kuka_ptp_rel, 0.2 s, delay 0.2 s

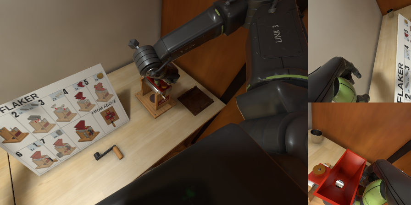R joints 111 42 -123 125 -108 99 -14, 416 -260 990, 17 2 -98, 14 -99 1, 17, tips 16 24 125, 15 68 125, 7 44 74, -10 40 66, -22 39 59. L joints 100 54 -86 78 104 -68 -19, 580 282 1129, 1 1 -100, -74 68 0, 25, tips 15 -19 125, 15 -74 125, 7 -43 74, -10 -41 66, -21 -39 60. Torso joints 462. Base. Head -29 56. Camera 86 -33 1419, 49 -27 -83, -49 -87 0

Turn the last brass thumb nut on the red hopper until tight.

R: PTP_REL {A1 1.30, A2 0.49, A3 -1.34, A4 3.68, A5 0.64, A6 0.06, A7 2.90}
R: GRIP(15.3)
R: SET_thumb({thumb_x 0.2, thumb_y -1.1, thumb_z -0.1})
L: PTP_REL {A1 0.09, A2 0.16, A3 0.04, A4 0.17, A5 0.03, A6 -0.07, A7 0.04}
L: GRIP(24.2)
